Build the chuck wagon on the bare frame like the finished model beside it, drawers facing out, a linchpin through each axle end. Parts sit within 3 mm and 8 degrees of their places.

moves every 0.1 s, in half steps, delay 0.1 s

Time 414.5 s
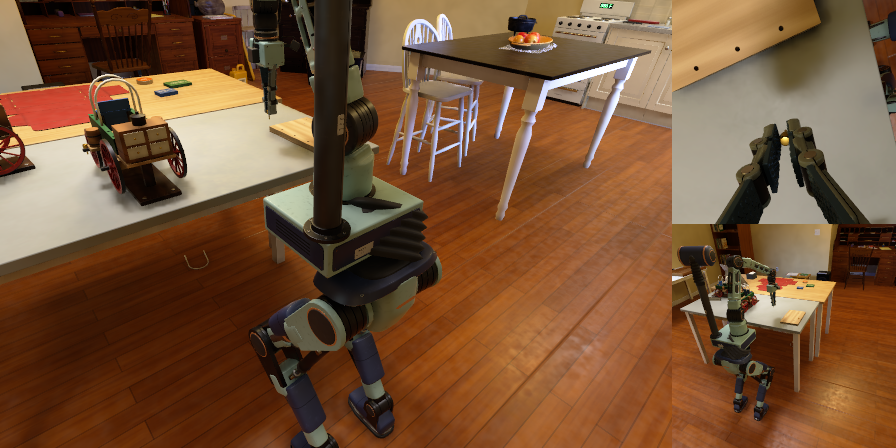C532 R451589546501600500556499417010e479483471

R415498428e495496473
R417498428499496503500e493498474
R421498426499496503500
R423500423498496501500
R424502417500494500500
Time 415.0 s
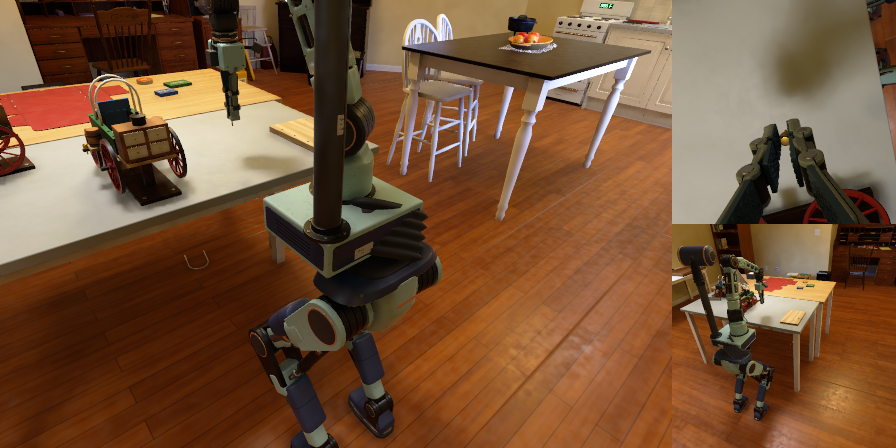C532 R428588527500600500560500420010e478482464

R425502414500494500500
R432502417498496501500
R438506420498496501500
R448510429498496501500
R460510445
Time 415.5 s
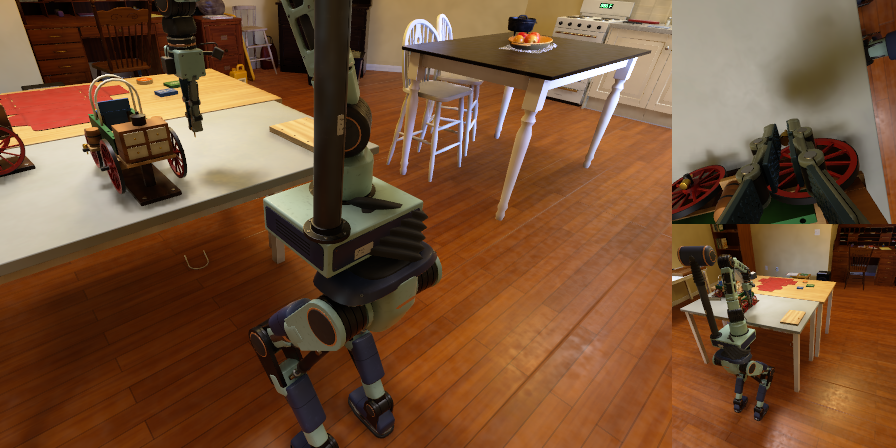C532 R410589506501600500563499422010e474483458

R475512466
R491508485
hold
hold
hold
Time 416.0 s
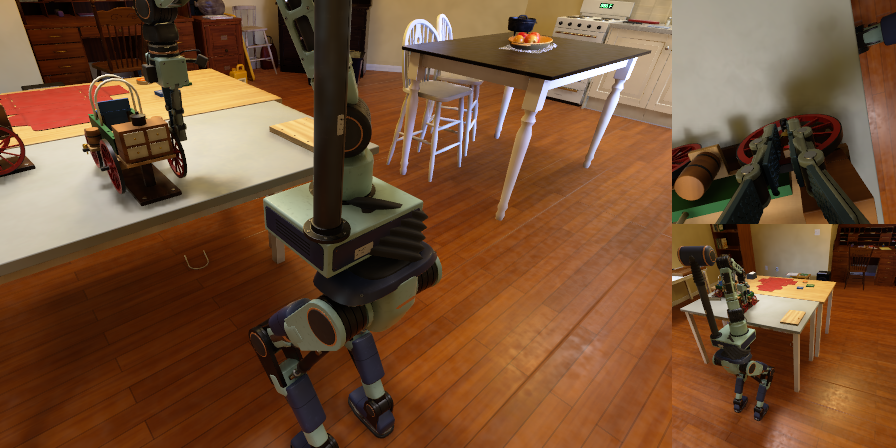C532 R403591495501600499564499423010e472484456

R501506502502498503500
R501510502503498505500
R500518500
R500524500
R500526500
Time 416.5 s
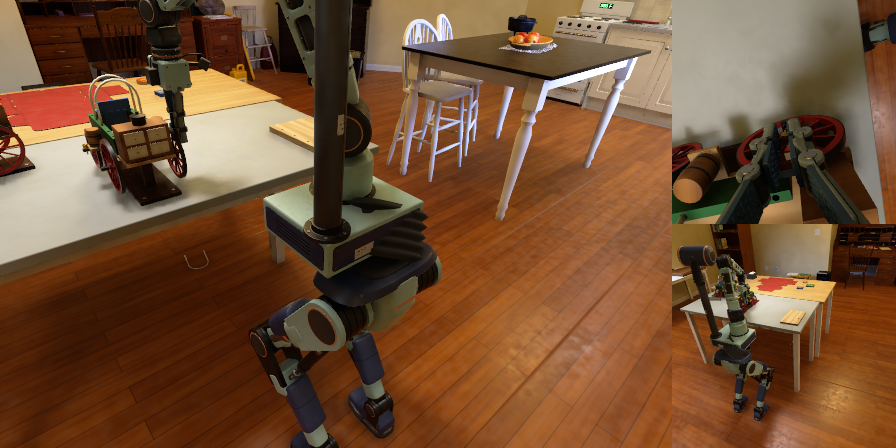C532 R403593495498600500565502424010e473483456

R500520500
R500512500
hold
hold
R501502502500500500510
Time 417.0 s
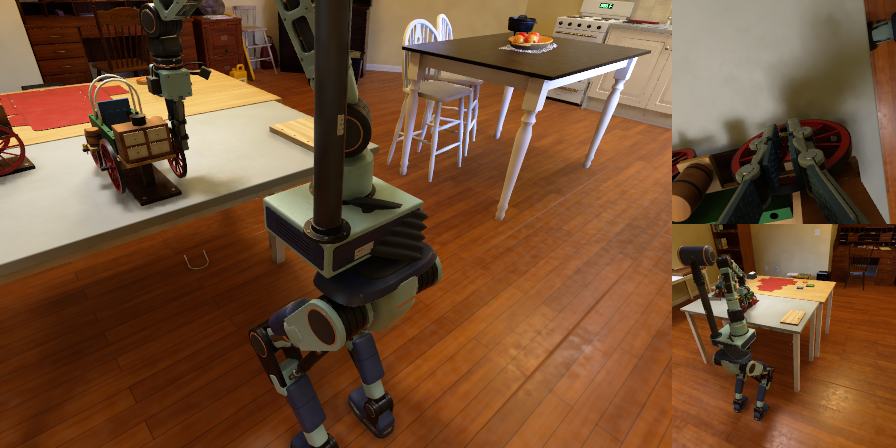C532 R403598495498600501565502424010e471484457

hold
R500500500
hold
R500492500
R500478500
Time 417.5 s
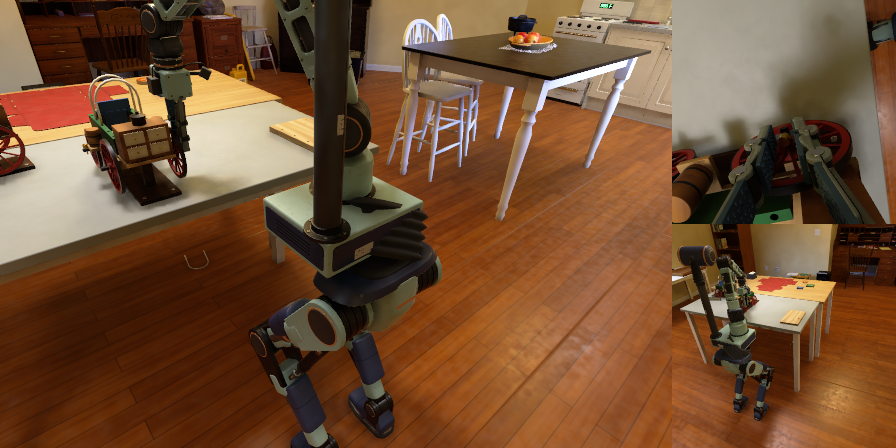C532 R403598495498600501565502424021e471484457

R506472510
R517476532500502500500
R530484557501508502500e509496507
R539488577502516503500
R547494586502524503500
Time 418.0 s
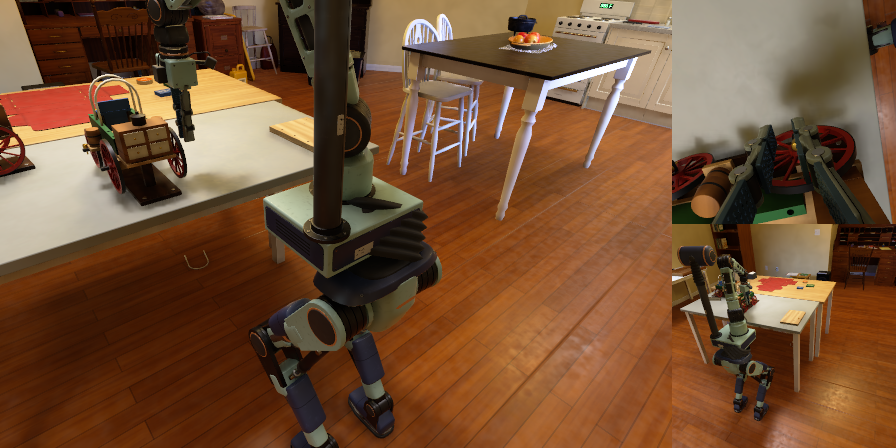C532 R407592502498600501562502422021e474483458

R554498594504530502500
R561498594505534504503
R564498590504536507500
R567500588504536507500
R569502584503536505500
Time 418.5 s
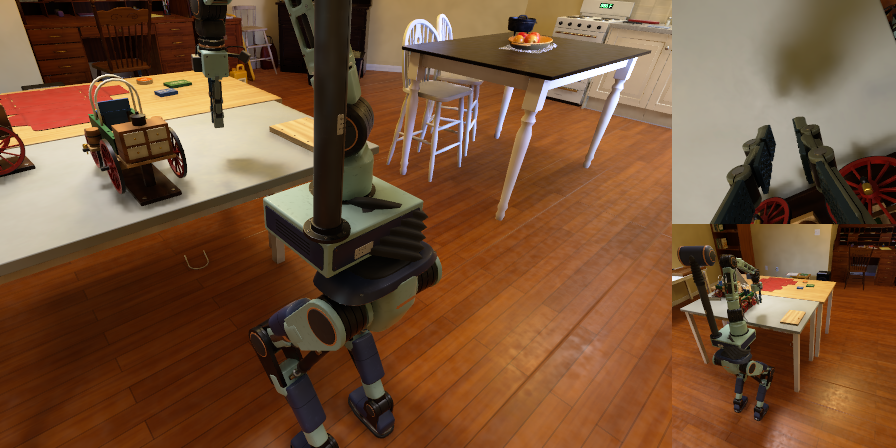C532 R422591527494600505538507408024e477482463

R572502581501536506500
R575502578502536508500e502504520
R580502575502536508500
R582502570502536508500
R583504569502536508500
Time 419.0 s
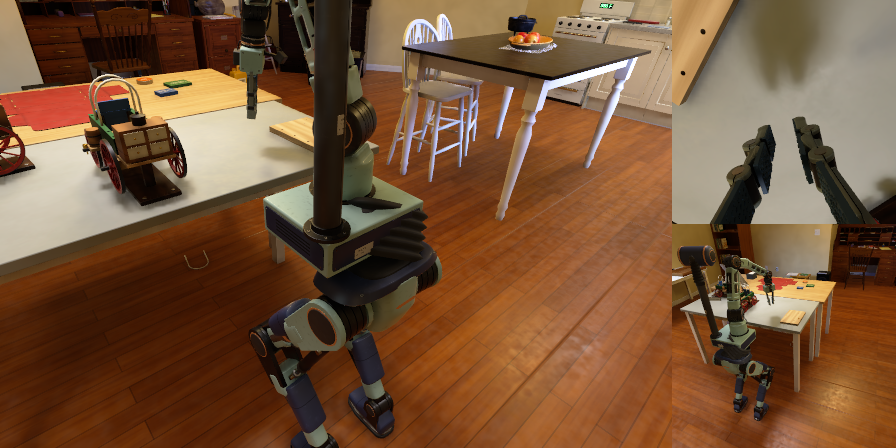C532 R442592549489599509503509400024e478483470

R589506566502536508500
R592506564501536509500
R594506560501536509500
R597508556502536511500e506510536
R593510549502534511500
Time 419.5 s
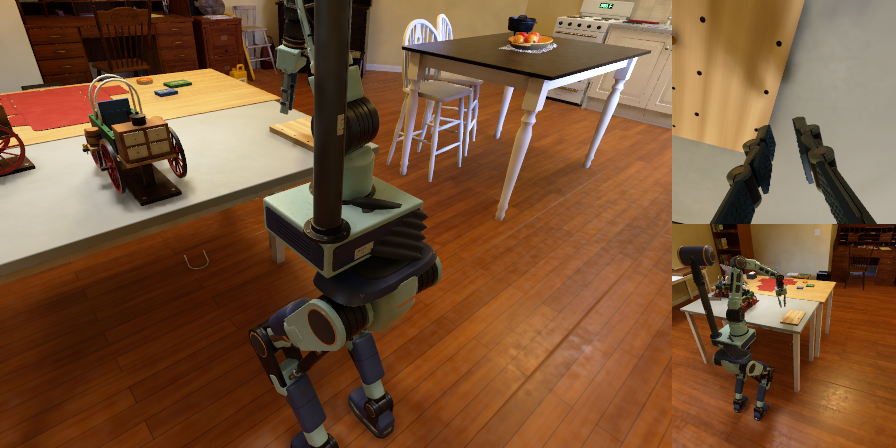C532 R466593567485598514468508405024e481485479

R599514548499534510500
R598516543499534510500
R596522540499534510500
R583528534501530509500
R565532526500524507500
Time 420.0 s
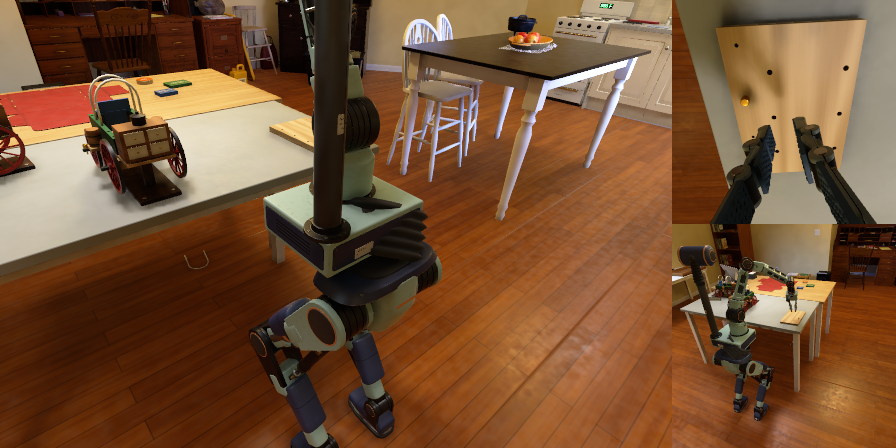C532 R492597580480596519439502421024e485489492

R538530517500518504500
R516522507501510502500
R505510501501504502500
hold
R500500500
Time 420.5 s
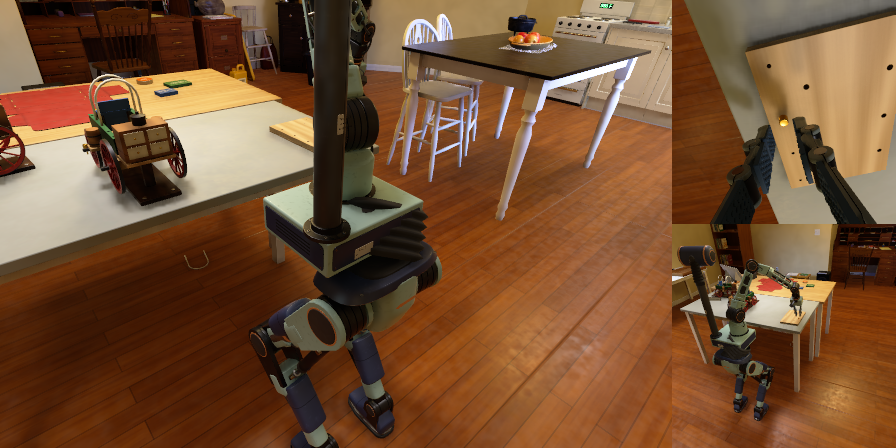C532 R502604584478595521428499430024e488493499

hold
R497512502
R496534505e488516519
R496546505499500498500e487520524
R496540505
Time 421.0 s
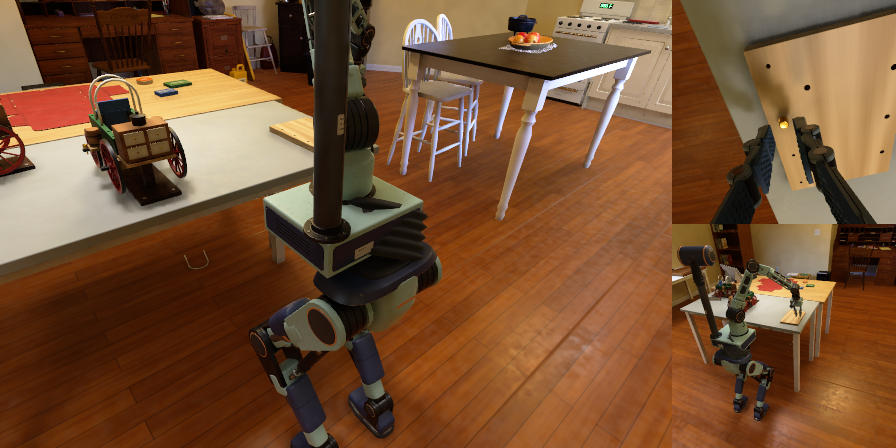C532 R502607585478595522428499430024e487494501

R497524502
hold
hold
R500500500
R500500500500500500476
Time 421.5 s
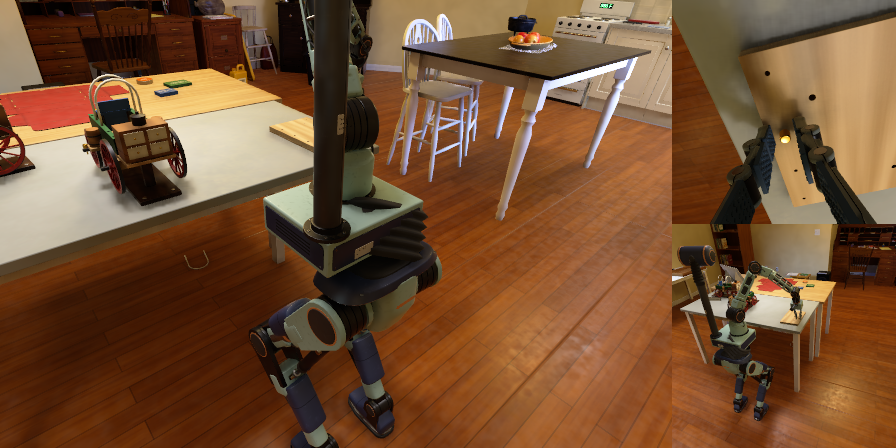C532 R501613586479595521428499430024e486497504

hold
R500500500
hold
hold
hold
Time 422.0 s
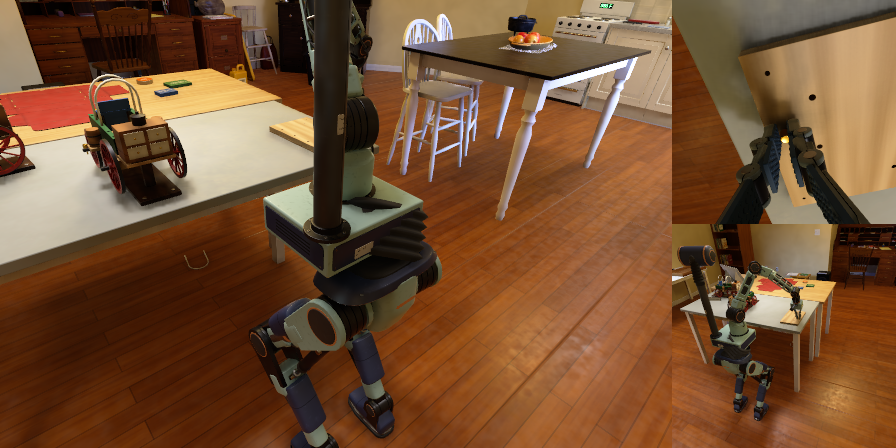C532 R501613586478595521428499430010e486497504

hold
hold
R500478500
R499450498
R491422496500502500500
R479408496498506501500
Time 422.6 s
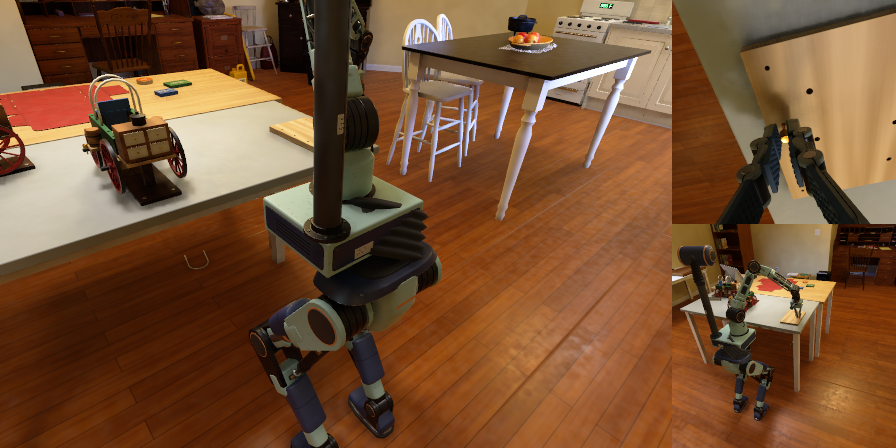C532 R501610586478595521428499430010e487495501

R457408491497510499500
R438414486497514499500e477476442
R421426482497518499500
R414440477495520499500
R409448473495522499500
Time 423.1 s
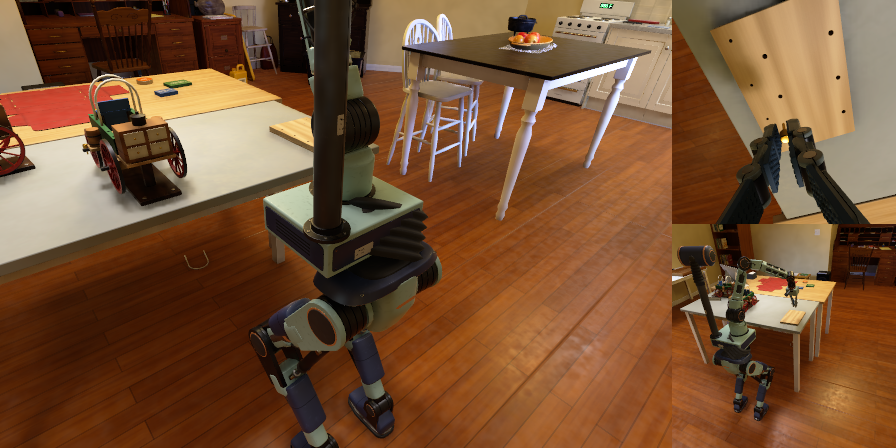C532 R488584582482596522421499439010e483487486

R405456471496524500500
R403464467496524500500
R400470462496524500500
R403474458497524499500e471500459
R406478456497524499500
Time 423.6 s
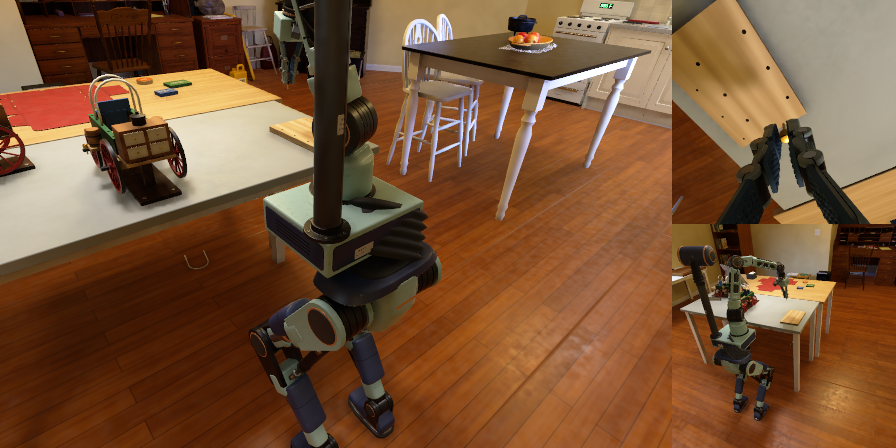C532 R464573574487597522410498456010e477484473

R406482452497524499500
R404484448497526499500
R405486443497526499500
R407490439497526499500e461512463
R411492437497524499500e458514462
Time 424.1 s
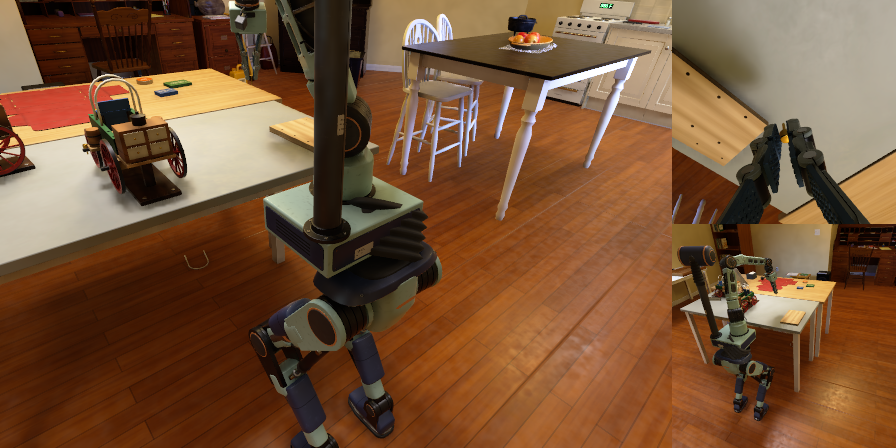C532 R436567559495597523402500480010e469485462

R413494433497524499500e461516463
R417494431498526501500e463518462
R418496426500526500500
R422498425499524498500
R426498423499524498500
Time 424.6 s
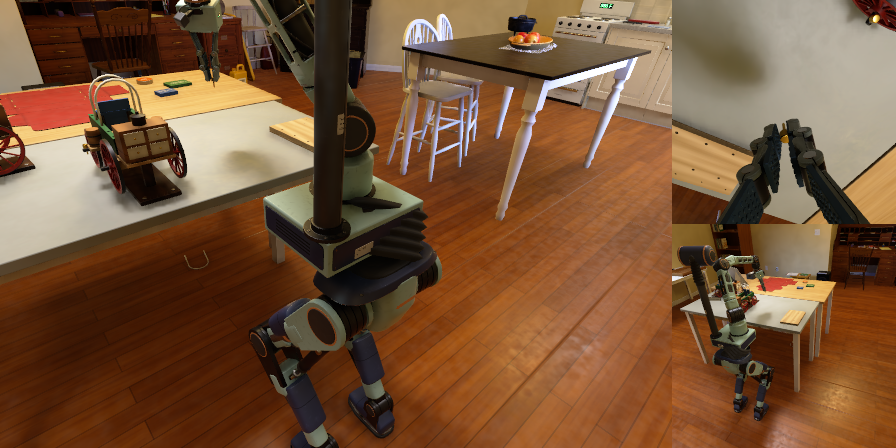C532 R412566540501597522400500504010e458490451

R428500419500524500500
R431500416500524500500e465530461
R434500414499524498500
R435502411499524498500
R438500409500524500500
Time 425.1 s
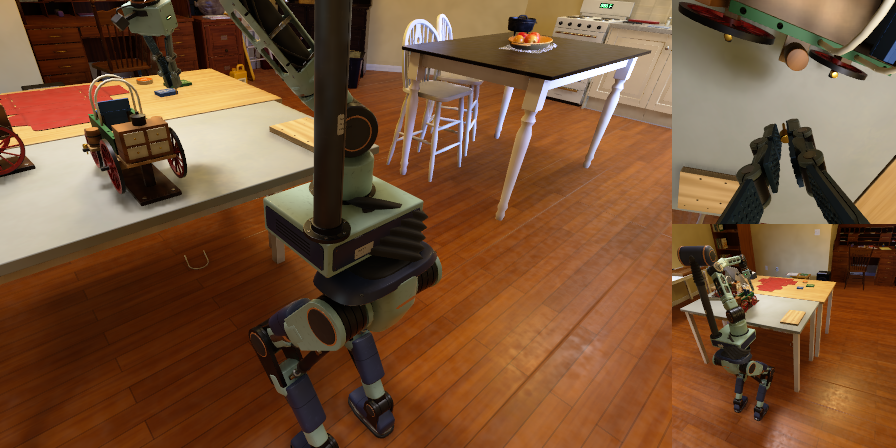C532 R393565518508597522404502527010e449498440

R441500410502524499500
R443500406502524499500
R447502404502524499500
R451500403502524499500e473538474
R454504404502522499500e472540477
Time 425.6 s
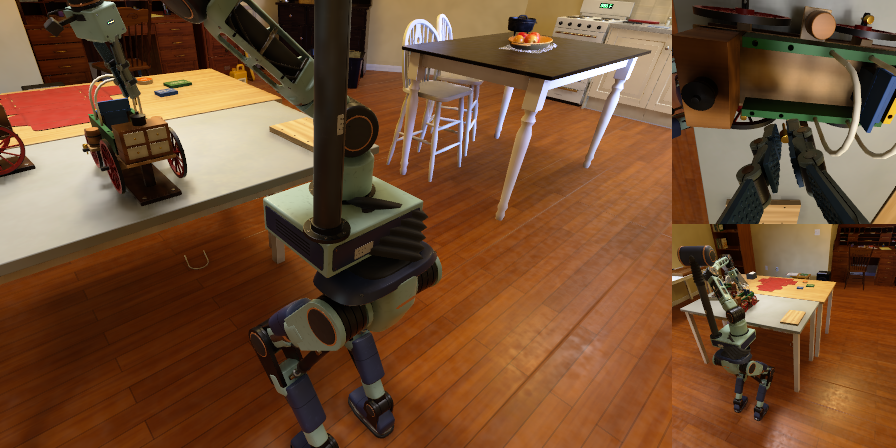C532 R378565494514597521412502547010e442507431

R457518405502522499500e473542479
R462536413502522499500
R468562431502522499500
R477582451502522499500
R489584474502520499500
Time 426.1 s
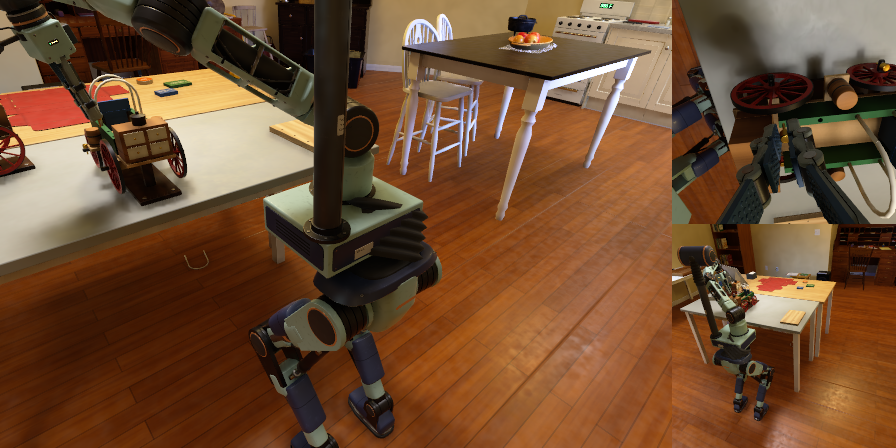C532 R366573467521596521425502566010e434518425

R498572489503516501500
R502552499503512501500
R501532502
R501514502500504500500
hold
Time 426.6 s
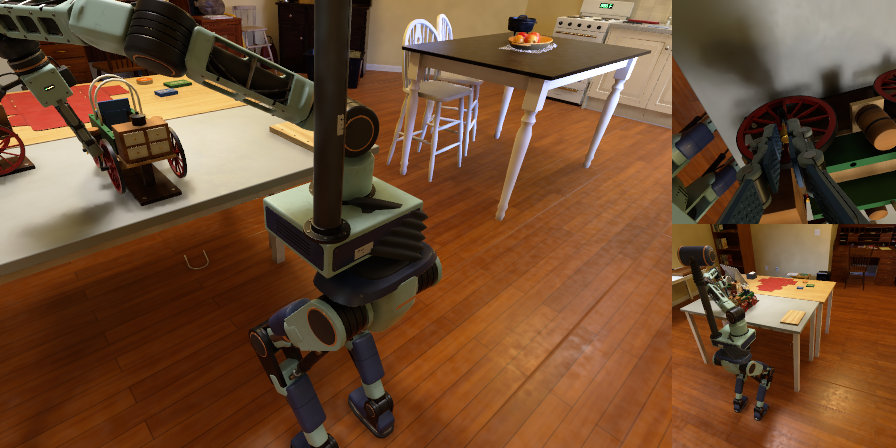C532 R365590464524595520435501576010e431525421

hold
R500504500501498502500
R500510500500498504500
R500518500
R501524502e498510489
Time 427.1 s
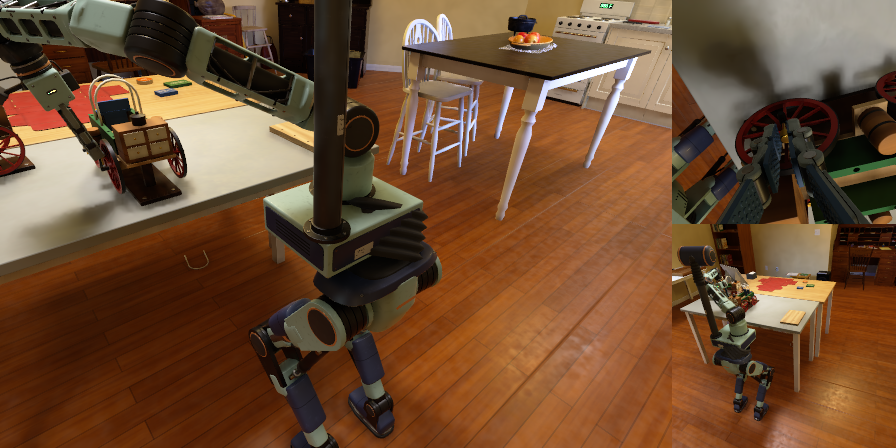C532 R365592464523595520435500576010e432525420

R500526500
R500520500
R500510500
R500504500
hold
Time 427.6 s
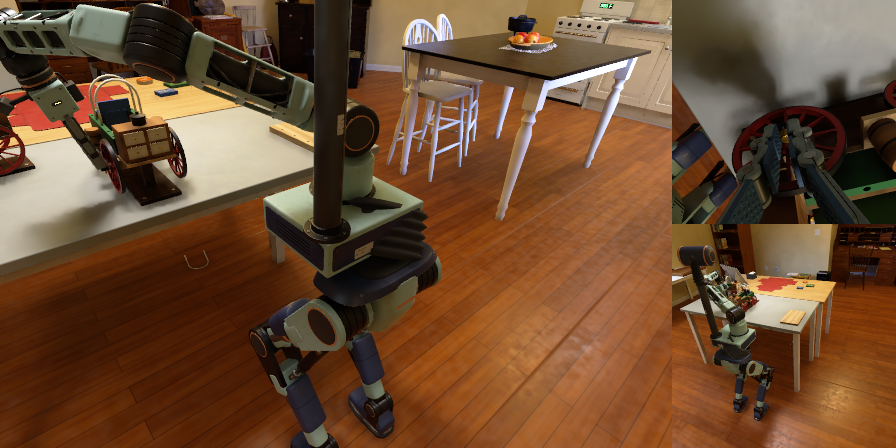C532 R366597464523595520435499576010e432527418

hold
R500502500500500500510
hold
hold
hold
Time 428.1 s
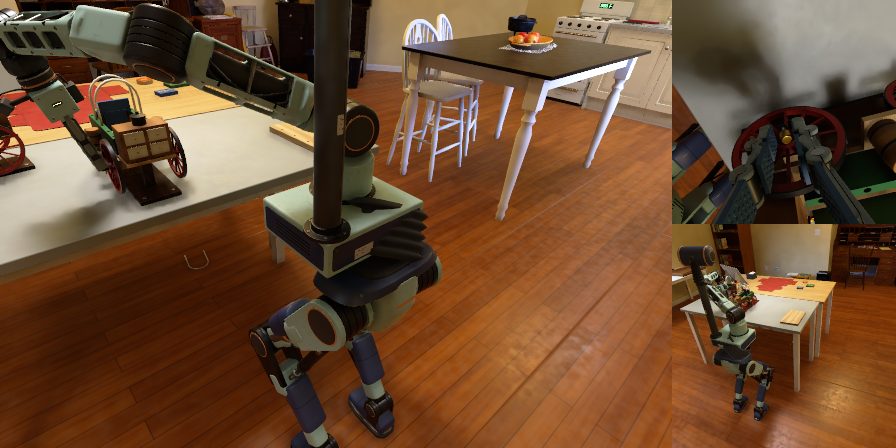C532 R366598464522595520435499576020e432527418

R499492498
R496478498
R503470489
R513474476498498501500
R527480456496492500500
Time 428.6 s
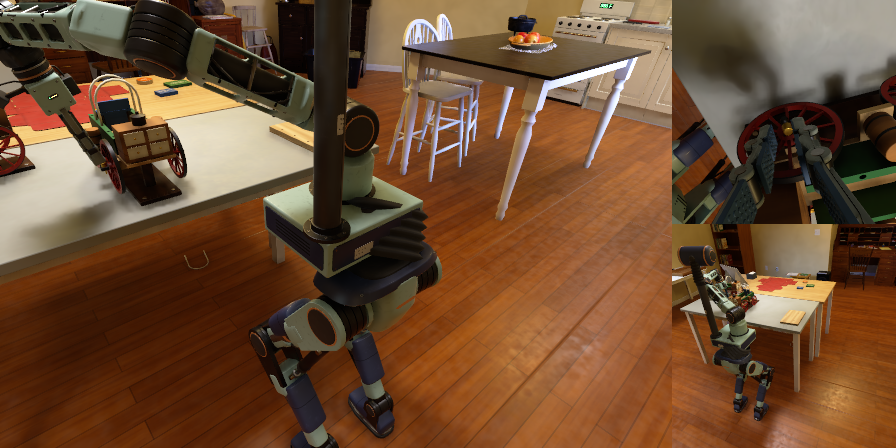C532 R366593462522595520435499576020e432526419

R540488439493484500500
R535494446493484500500
R518498473496492500500e526474489
Re510478513
R507500491497496499540e514474512
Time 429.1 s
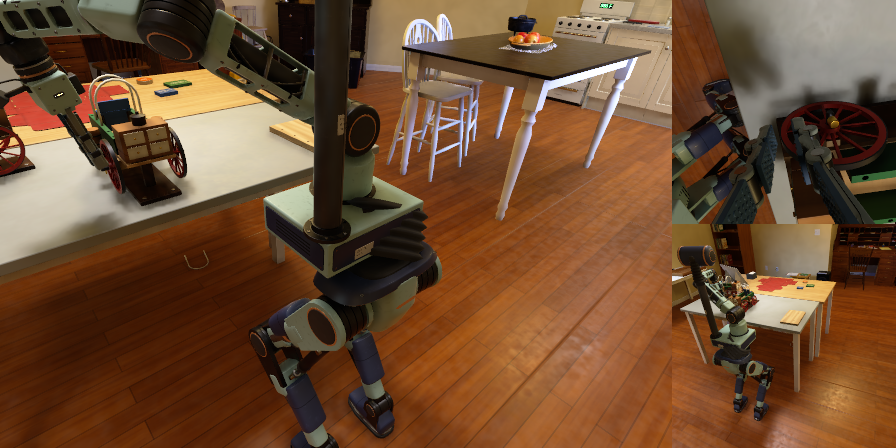C532 R373591451520597517428502569020e442517411

R528500457494484501540
R550502428490476503540
R559506416489472504540
R558512421488470503540
R556518422488470503540
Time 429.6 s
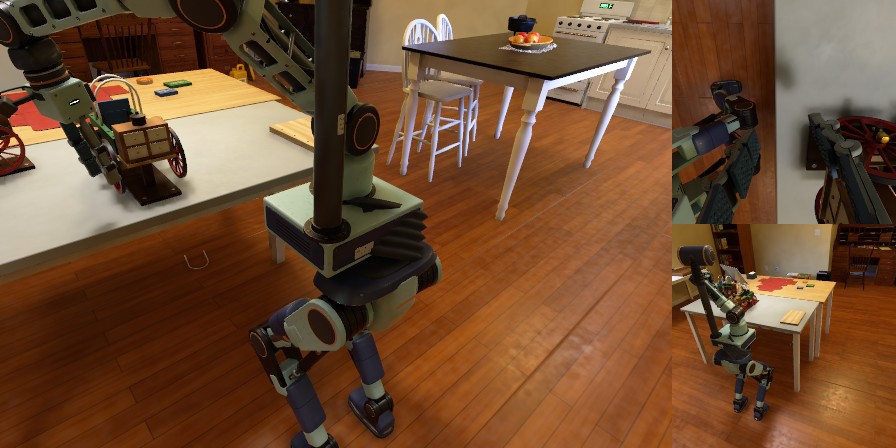C532 R384592436514598513416505554064e456506408

R557526419489470504540
R551538425491472505540
R547550430490472503539e543472509
R543564439489470504500e525472527
R534574452490470506500e512482523
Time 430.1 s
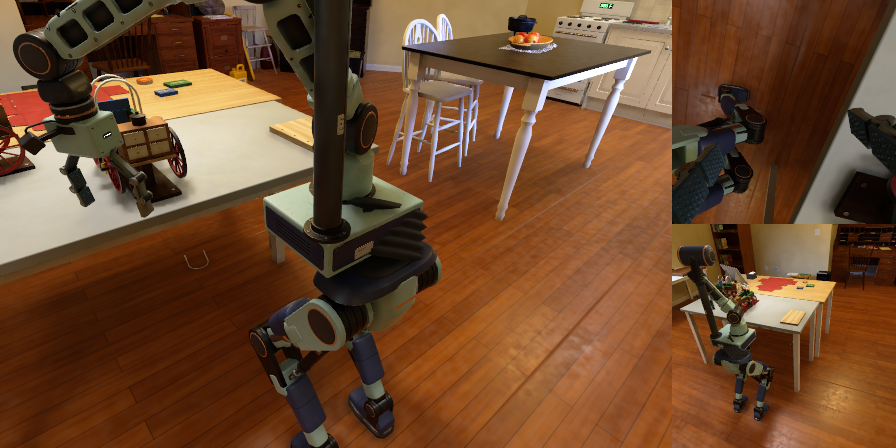C532 R399602416507600506404505528134e472496406

R523580465492472507500
R513574478494478506500
R507560489493482504500
R502538496495488503500
R500516500
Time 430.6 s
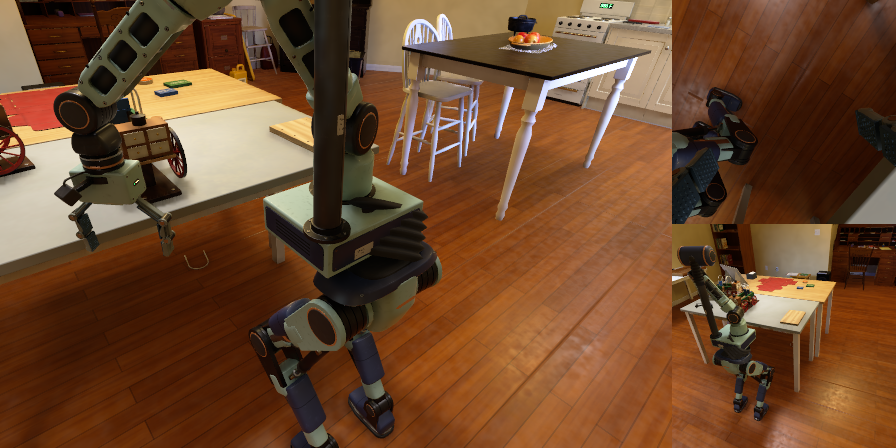C532 R404621409501600501400501506138e471495408

R500504500
R500500500
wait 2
Re494492520
Re486486539
Re485484544
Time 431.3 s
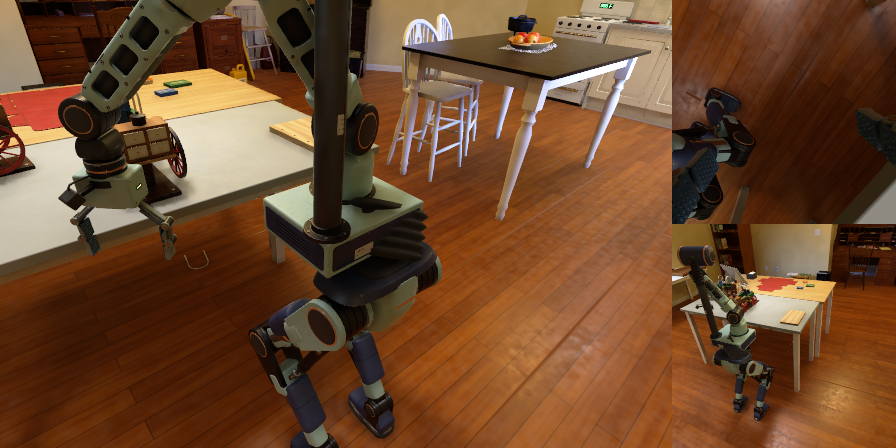C532 R404622409501600501400501505138e470495410

Re485488542
R498500501e486490539
Re485492537
R500494500e490490538
R499474503500498500500e504486537
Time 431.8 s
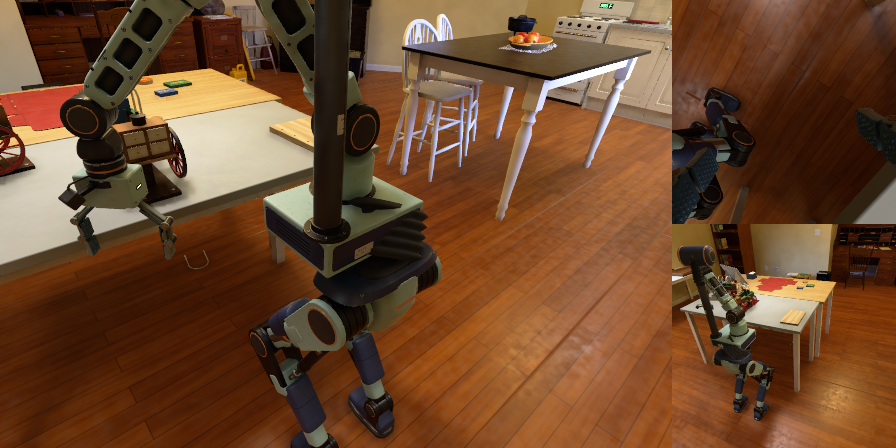C532 R403622409501600501400501505138e466492421

R500450507499496498500
R497424514497494499500
R492408526497492499500
R490404541496490498500
R487412552496490498500e521480555
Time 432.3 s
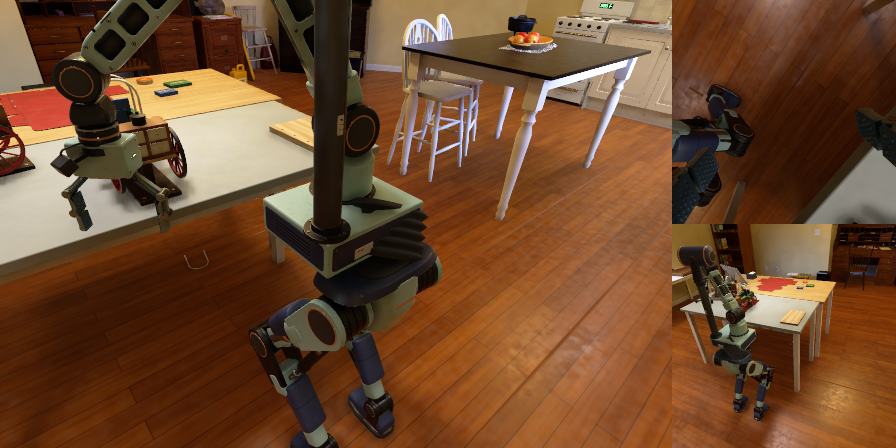C532 R402606412501600499400501500138e472486431

R484418566496492498500e517484555
R484424575498492497500e516488546
R487436580498492497500e513492537
R487442587497492499500
R489450591497492499500
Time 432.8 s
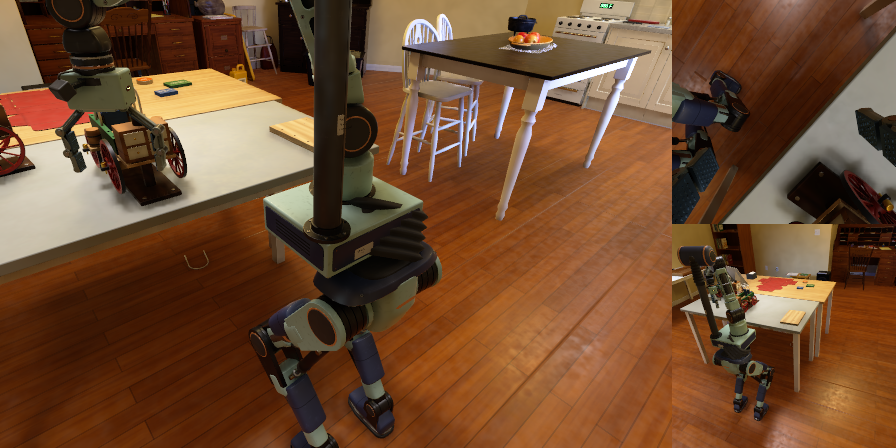C532 R399586428503600496400502492138e478482444

R493456593499492498500
R499462599499492498500
R505464602497492499500
R511470600497492499500
R518476604497492499500
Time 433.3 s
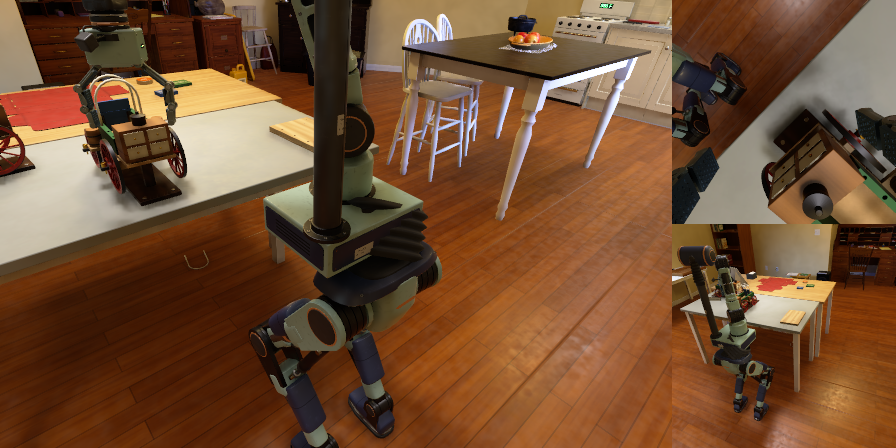C532 R397572457504600493401503483138e479481451

R525480604496492498500
R533482601498492497500
R539488596499492498500
R546490592497490499500
R555492588497490499500
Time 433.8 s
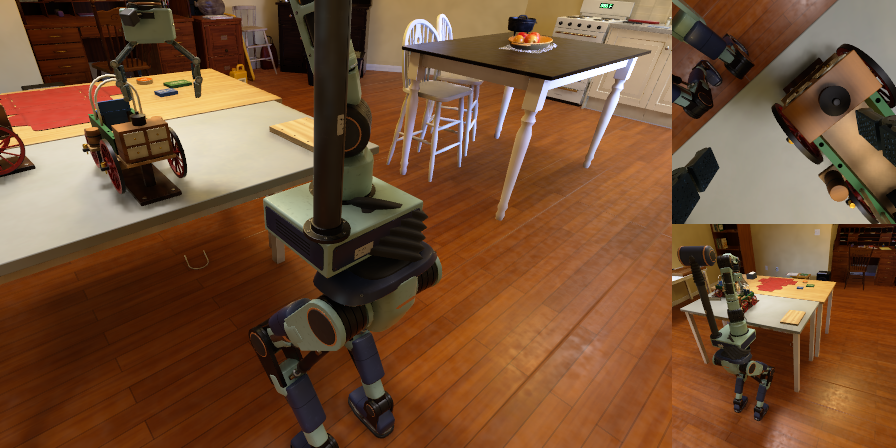C532 R404567485506599489403503475138e480481457

R563496588497492499500
R569498580497492499500
R574500577499492498500
R579504569499492498500
R584508566498492497500
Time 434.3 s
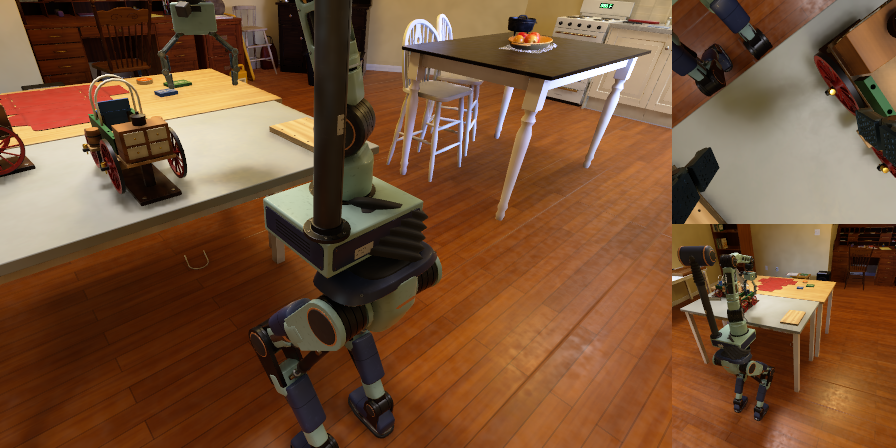C532 R421566508506599486406502467138e484480462

R587514560496492498500
R590520556497492499500
R591528550499492498500
R587536543499492498500
R581550538496492498500
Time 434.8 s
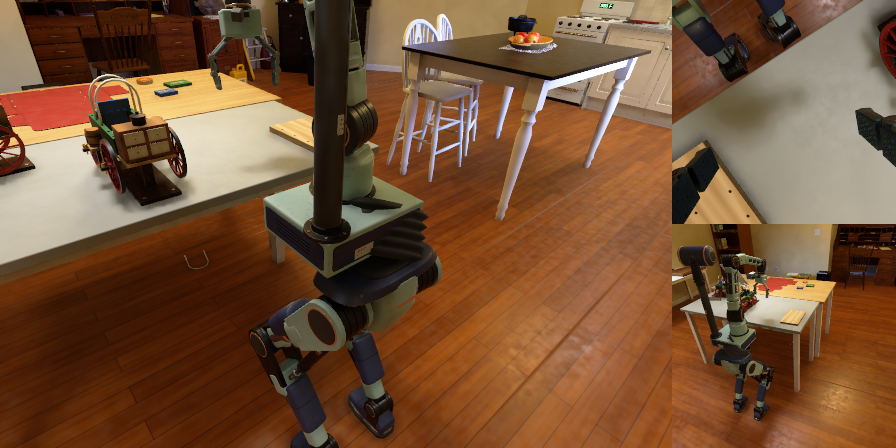C532 R445570524508598484409501459138e488480465

R573560533497494499500
R554568524499494498500
R536566513499494498500
R515550505499496498500
R505532501
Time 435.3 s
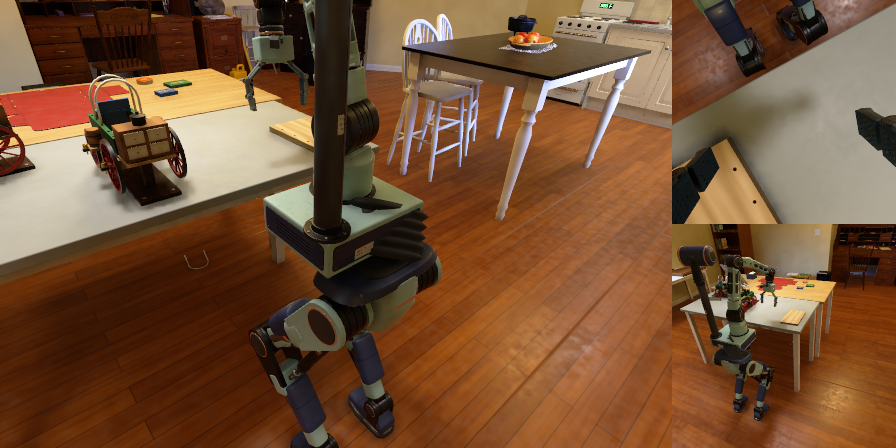C532 R463587532510598481411500453138e486481471

R500514500502498499500
R500504500
hold
hold
hold
B500500497
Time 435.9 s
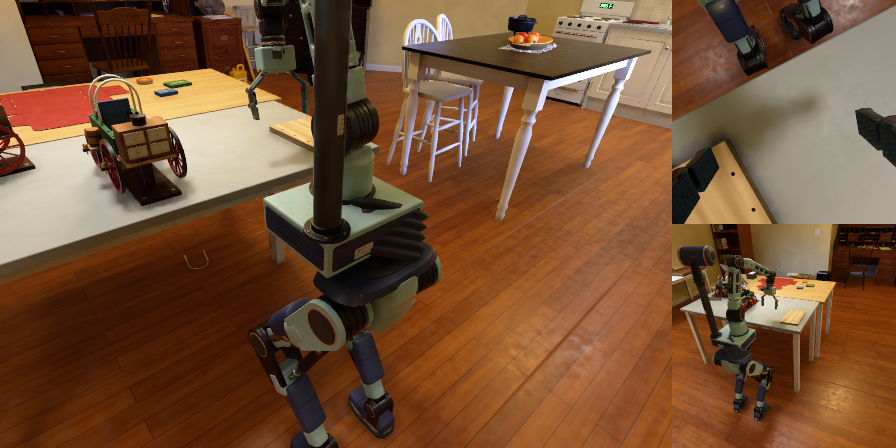C532 R463591532511598481412500452138e485482472

B499500492
B498500487
B497501482
B497501476
B496501471
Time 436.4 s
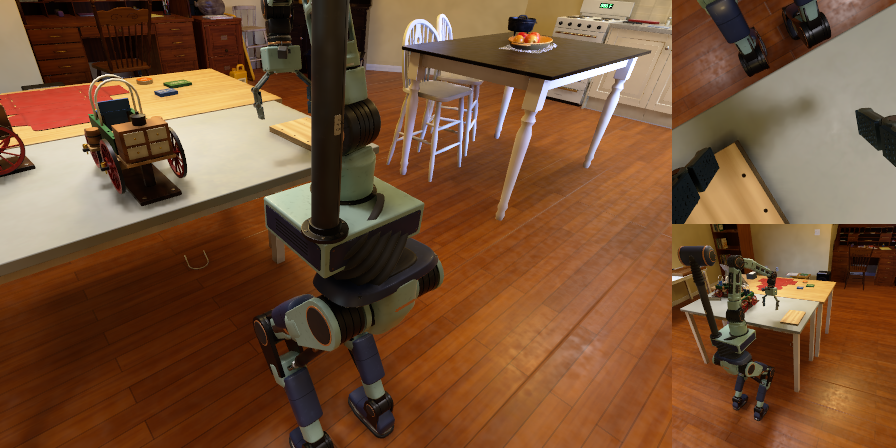C532 R468591533510598481410500456138e486482473

B496501466
B495501461
B495501457
B494502453
B493502448
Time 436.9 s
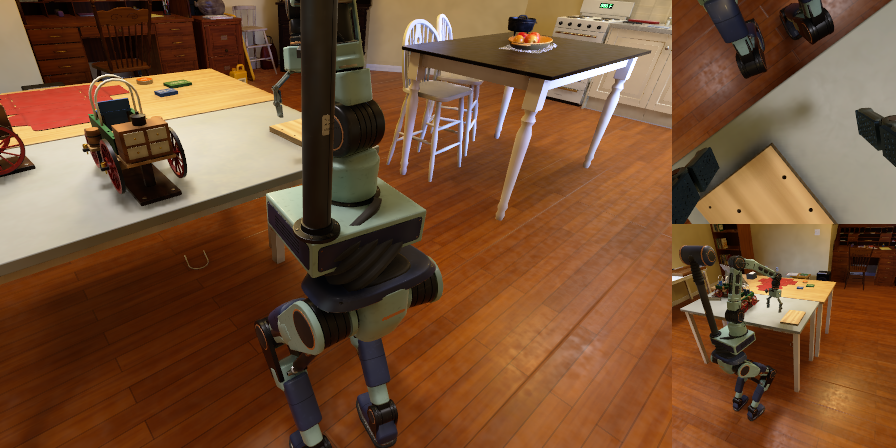C532 R482591536507598480405500470138e491482473

B493502445
B492502441
B492502436
B492502434
B491503430
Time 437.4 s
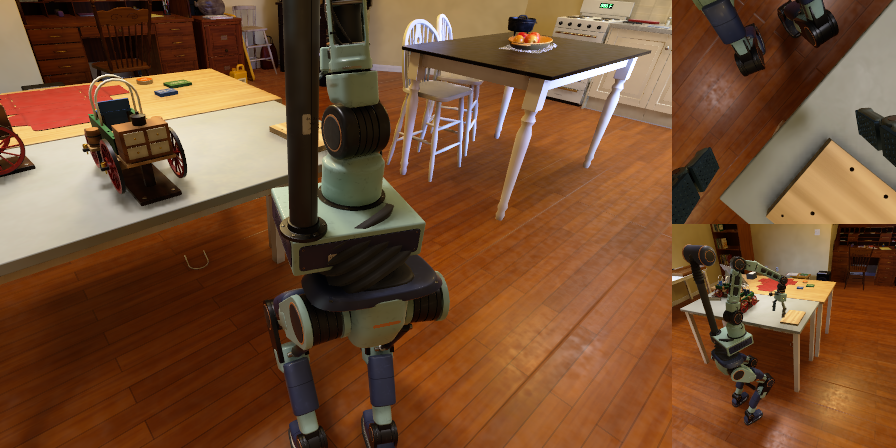C532 R505591536502598479400500492138e500482473

B490503428
B490503424
B490503422
B490503420
B490503417
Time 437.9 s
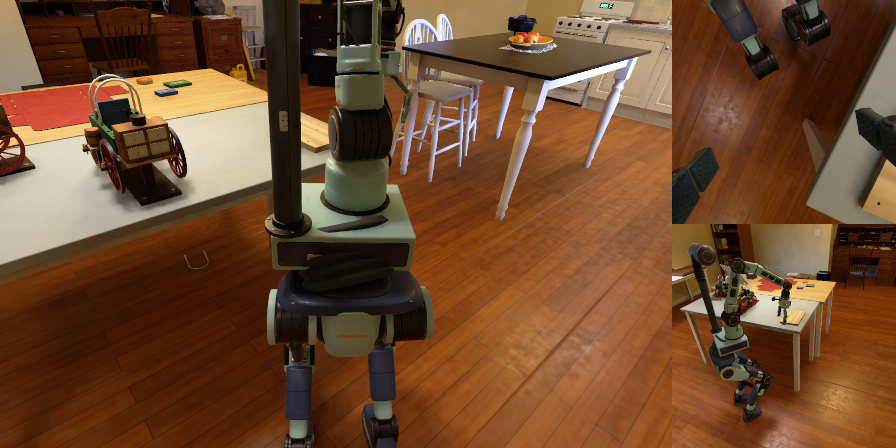C532 R533591529496598479402500521138e510482470

B490503416
B489503417
B489503415
B489503416
B489503415
